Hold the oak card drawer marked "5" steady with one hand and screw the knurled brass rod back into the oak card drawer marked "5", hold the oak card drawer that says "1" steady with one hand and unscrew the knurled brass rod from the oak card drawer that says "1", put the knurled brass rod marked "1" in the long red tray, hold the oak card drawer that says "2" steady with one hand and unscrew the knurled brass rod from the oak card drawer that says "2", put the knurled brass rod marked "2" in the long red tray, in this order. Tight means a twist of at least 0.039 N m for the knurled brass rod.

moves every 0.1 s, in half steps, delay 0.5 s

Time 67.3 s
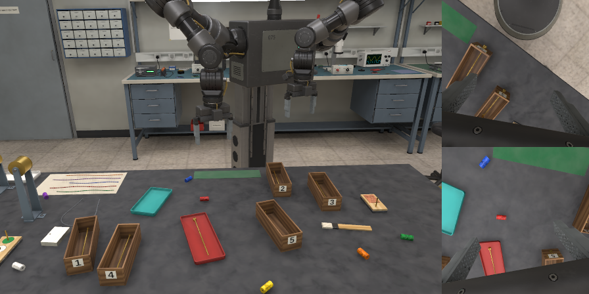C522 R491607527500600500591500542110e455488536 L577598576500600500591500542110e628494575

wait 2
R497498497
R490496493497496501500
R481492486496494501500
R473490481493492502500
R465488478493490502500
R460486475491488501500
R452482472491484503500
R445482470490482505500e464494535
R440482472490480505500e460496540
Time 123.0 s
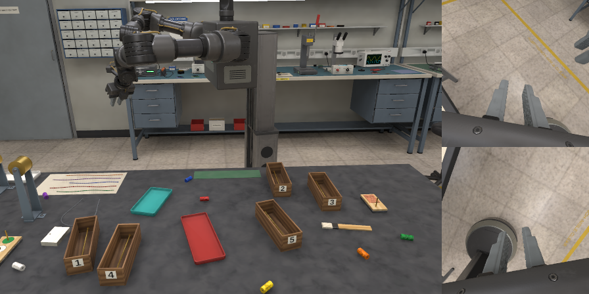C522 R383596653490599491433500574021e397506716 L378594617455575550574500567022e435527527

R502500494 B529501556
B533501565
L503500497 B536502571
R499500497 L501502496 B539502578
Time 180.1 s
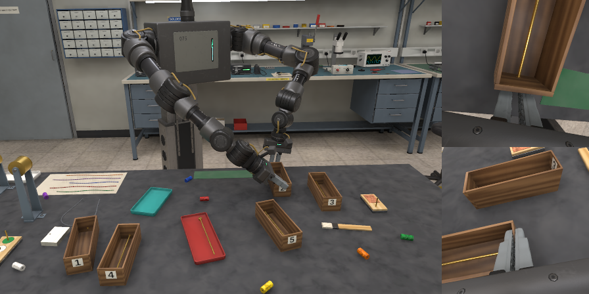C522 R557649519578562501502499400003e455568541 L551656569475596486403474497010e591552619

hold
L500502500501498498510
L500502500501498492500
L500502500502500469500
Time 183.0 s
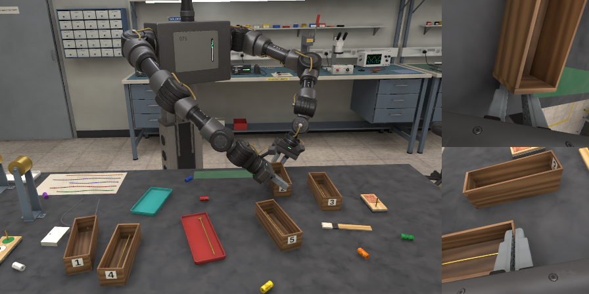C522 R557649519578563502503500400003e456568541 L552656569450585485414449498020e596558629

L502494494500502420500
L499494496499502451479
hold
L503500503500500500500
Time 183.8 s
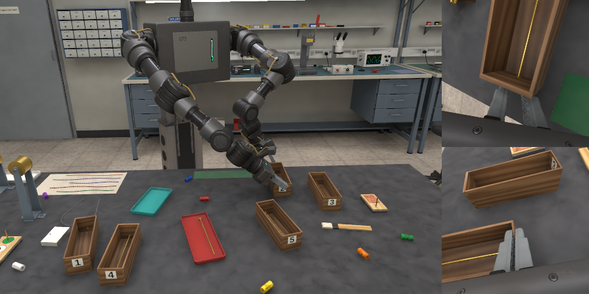C522 R556649519578563502502500400003e456568541 L552656569549586487413549498020e558555595

L497504501496500612500
L498502499496500604500
L501500498497500577500
L499500497498500546510
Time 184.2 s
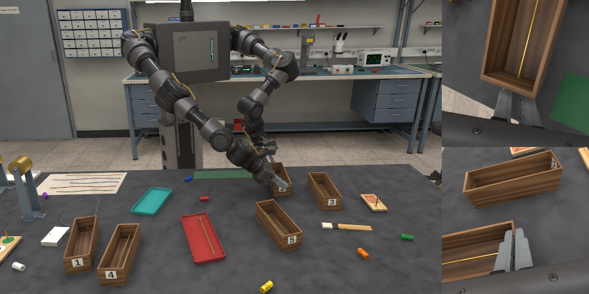C522 R556649519578563501502500400003e456568541 L552656569536593487407536497010e568552599

hold
L498500499501500498500
L500502500502500469500
L500502500502500442500
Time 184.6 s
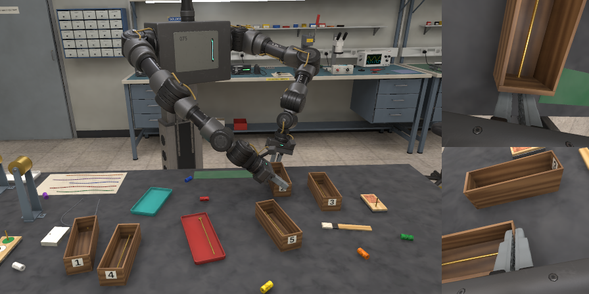C522 R557649519578562501502499400003e455568541 L552656569467593486406466497010e595554624

L500502500503500413500
L504500501504500394500
L504500499502500387500e344486349
L506496496501502393500
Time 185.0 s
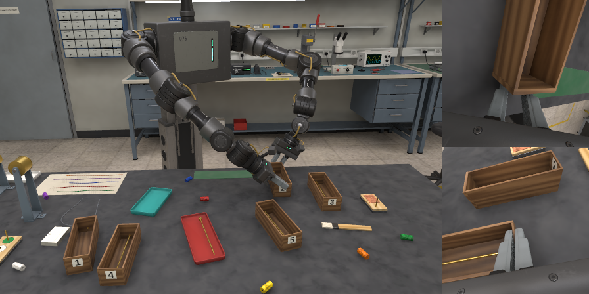C522 R557649519578563502503500400003e455568541 L552656569452586485413451498020e596556627

L502492492500502420500
L499492496499502449479
hold
L503502503500500500500
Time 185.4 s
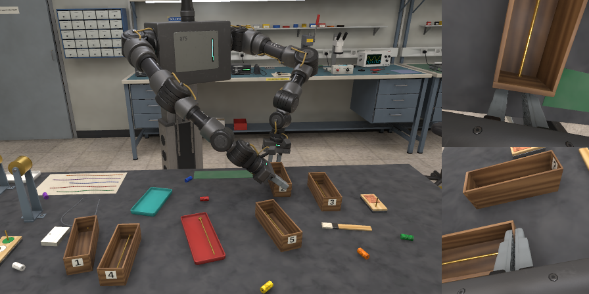C522 R557649519578563502503500400003e456568541 L552657570498599488400497497020e587551614

L503504503501498530500
L499504502500498559500
L499506504499498588500
L497506503497500606500
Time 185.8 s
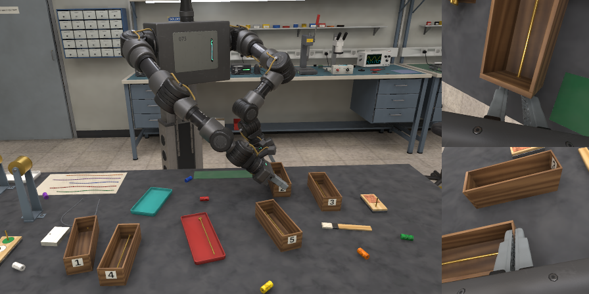C522 R556649519578562502503500400003e456568541 L552656569549586487413550498020e558555595

L496504501498500613500
L498502499496500606500
L499500497496500578500
L501500496496500545510
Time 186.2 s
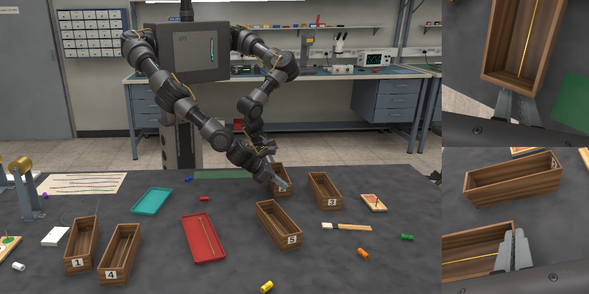C522 R556649519578562501502500400003e456568541 L552656569536592487407536498010e568552599

hold
L498502499501498498500
L498502499502498469500e493474477
L500502500502500440500
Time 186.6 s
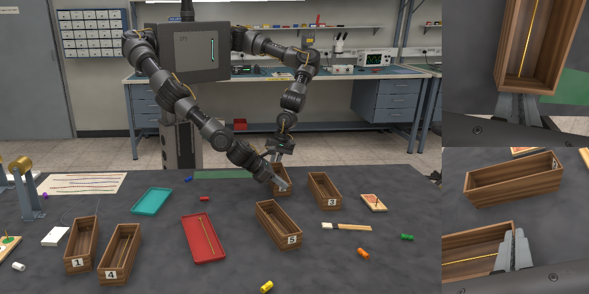C522 R557649519578562501502499400003e455568541 L551656569467593486406466498010e595554624

L502502501503500413500
L502502501504500396500
L504500499504502390500
L505494497503502394500
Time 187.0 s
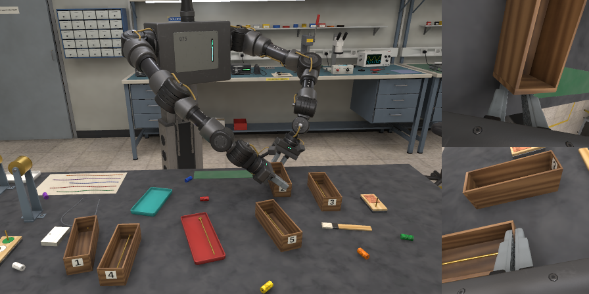C522 R557649519578562502503500400003e455568541 L552656569450585485414449498020e596558629

L504492495500502420500
L499494496499500449479
hold
L501502503500500500500
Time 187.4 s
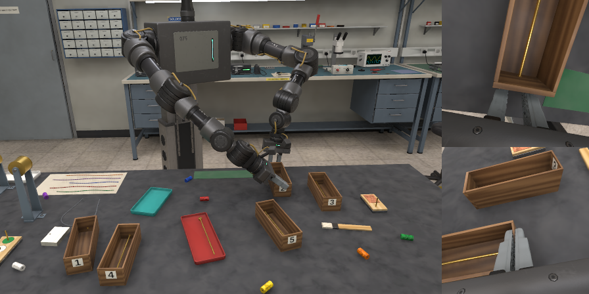C522 R557649519578563502503500400003e456568541 L552657570498599487400497497020e587551614

L501502503501500530500
L499504504500500559500e629462562
L497504503499498588500
L497504503497498606500
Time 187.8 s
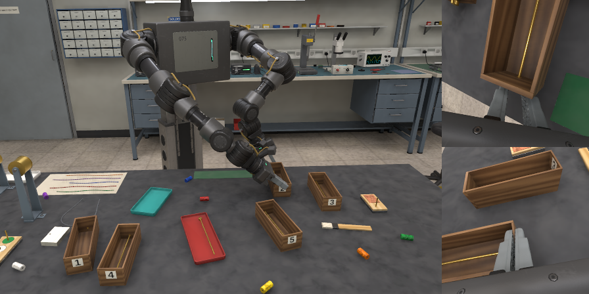C522 R556649519578562502503500400003e456568541 L552656569551585487414551498019e557556594

L496502501496500612500
L498500499494500605500
L499500497496500578500
L501498498497500547500
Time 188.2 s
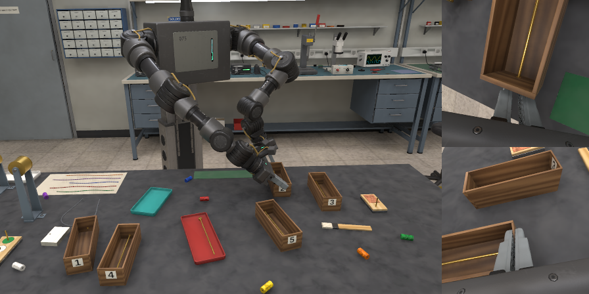C522 R556649519578562501502500400003e456568541 L552656569536592488407536498010e568552599

L499500497498500520500
hold
L500500500
hold
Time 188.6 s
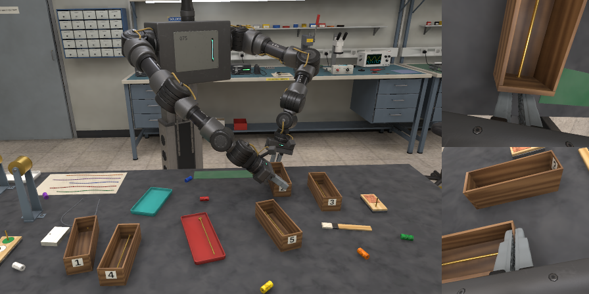C522 R557649519578562501502499400003e455568541 L551656569467593486406467497010e595554624

hold
L500500500501500498510
L500500500501500492500
L500502500502500467500
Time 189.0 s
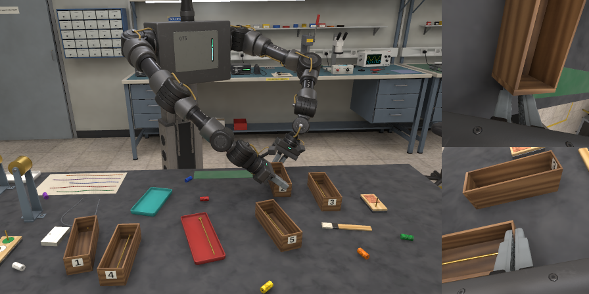C522 R557649519578562501502500400003e456568541 L551656569448584485415447498010e596559629

L502502501502500440500
L501502503505500413500e448454412
L502500501504500396500
L503498499502500387500
L504496495503502394500
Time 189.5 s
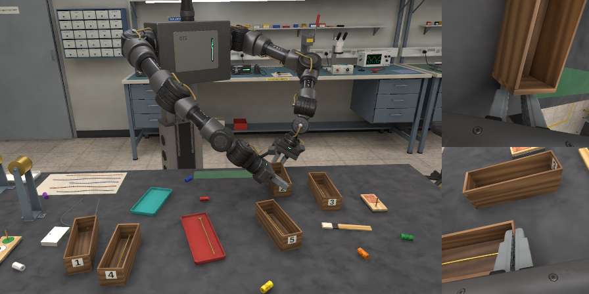C522 R557649519578563502502500400003e456568541 L552656569451586485413451498020e596557628

L502494494500502420500
L499494496499502451479
hold
L501502503500498500500
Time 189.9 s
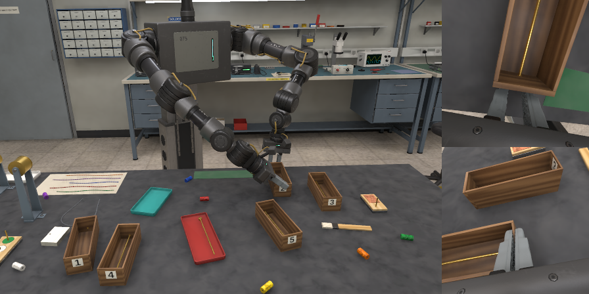C522 R557649519578563502502499400003e455568541 L552657570498599487400497497020e587551614

L501502503501498530500
L499504504500498559500
L499506504499500588500e670466607
L497504503498500604500
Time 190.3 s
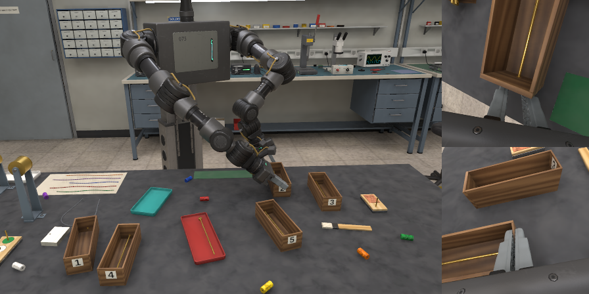C522 R556649519578563502503500400003e456568541 L552656569549586487413550498020e559555595

L497504501496500612500
L498502499496500606500
L501500498496500578500
L501500496497500547510
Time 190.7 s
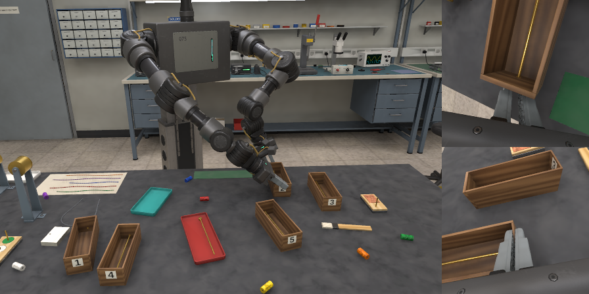C522 R556649519578562501502500400003e456568541 L552656569529595487404529497010e577551605

hold
L498500499501498498500
L498502499502498467500
L499502502502500440500
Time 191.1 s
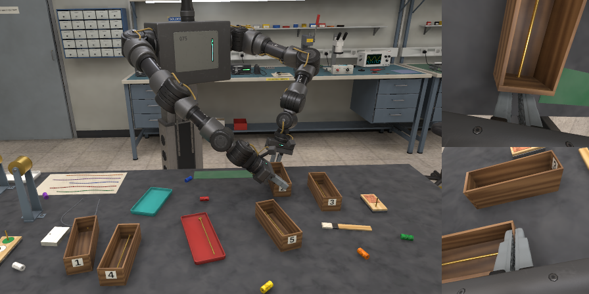C522 R557649519578562501502499400003e455568541 L551656569467593486406467498010e595554624

L500502500503500413500
L504502501504500396500
L503498499504502390500
L503496497503502394500e310514359
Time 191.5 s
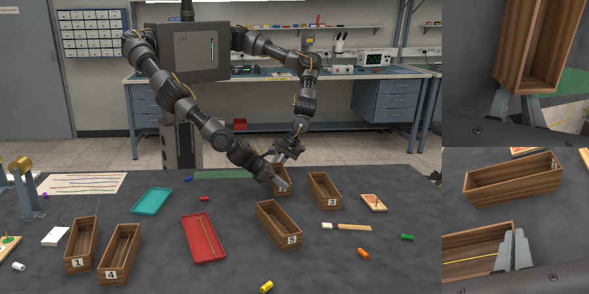C522 R557649519578562502502500400003e455568541 L552656569451586485413450497020e596557628

L502492494500502420500
L500492494499502451479
hold
L504502501500500500500
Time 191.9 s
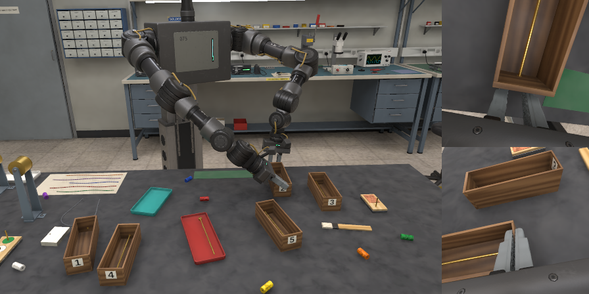C522 R557649519578563502503500400003e456568541 L552657570507599488400507497020e580552608

L503504503501498530500
L499504504500498559500
L497506503499498588500
L497506503498500604500
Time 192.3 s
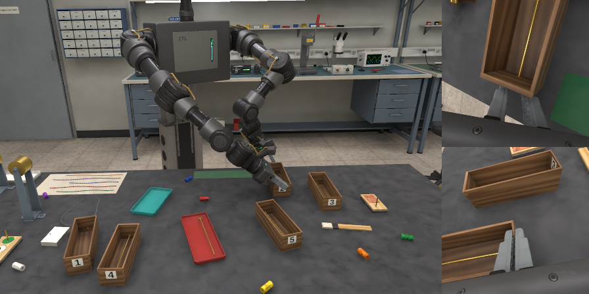C522 R556649519578562502502500400003e456568541 L552656569549586487413549498020e559555595

L497504501496500612500
L498502499496500604500
L501500498497500577500
L499500497496500545510
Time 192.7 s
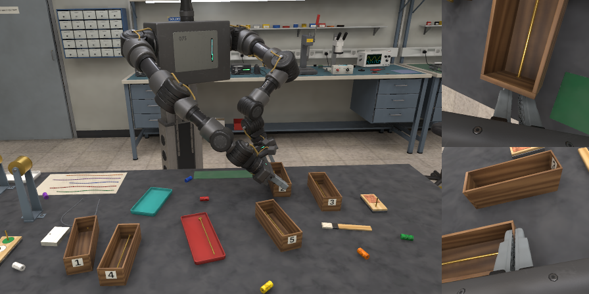C522 R556649519578562501502500400003e456568541 L552656569535593488406535498010e569552600

L499500497498498518500
L498502499501498498500
L500502500502500469500
L500502500502500440500e480460452
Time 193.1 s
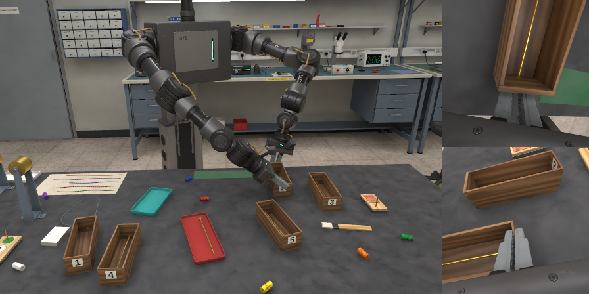C522 R557649519578562501502499400003e455568541 L552656569467593486406466498010e595555625

L500502500503500413500
L502502501504500396500
L504500499504502390500
L505496497503502394500
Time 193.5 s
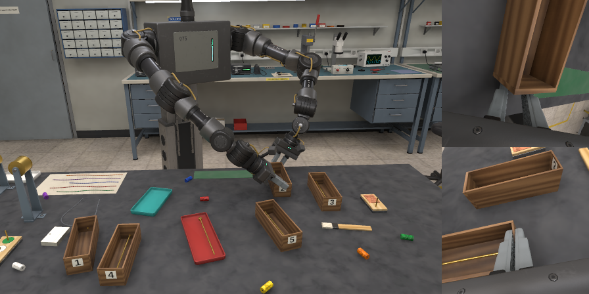C522 R557649519578563502503500400003e456568541 L552656569452586485413451497020e596557628

L502492494500502420500
L499492496499500449479
hold
L504500501500500500500e493496496
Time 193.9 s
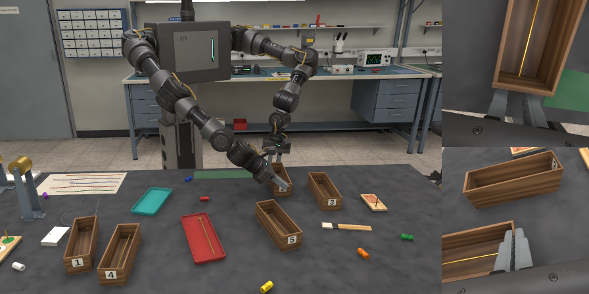C522 R557649519578563502503500400003e456568541 L552657570507599488400507497020e580552607

L503502503499500529500
L499504502500500559500
L497506503499498588500
L495504503497498606500
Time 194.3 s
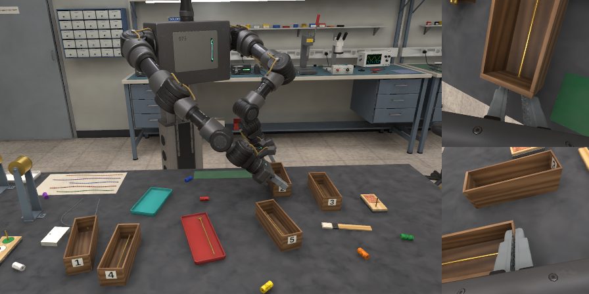C522 R556649519578563502502500400003e456568541 L552656569549586487413549498020e559556595

L496504501496500610500
L498502499496500606500
L501500498496500578500
L501500498496500545510
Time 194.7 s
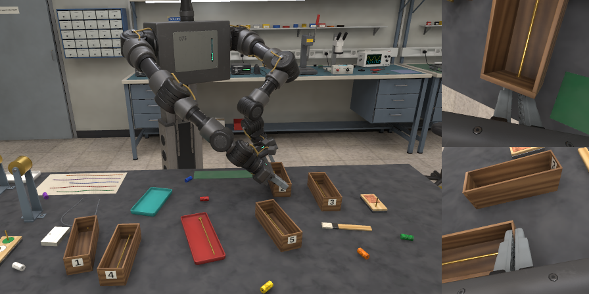C522 R556649519578562501502500400003e456568541 L552656569536593487407536498010e568552600

L499500497498500518500
L499500497501498498500
L498502499502498469500
L499502502502500440500e480460452
